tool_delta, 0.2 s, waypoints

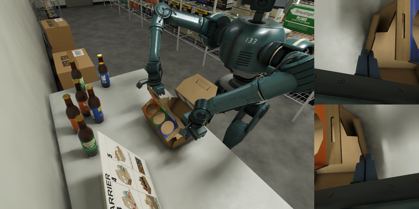R 7 636 743, 10 98 -18, -50 21 84, 1. L 144 635 514, -13 98 18, -51 -22 83, 1. Base. Camera 1507, 1 65 76, 100 -1 0

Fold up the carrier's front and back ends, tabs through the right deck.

R498499501500499501499 L499502501499500500499 B500500500
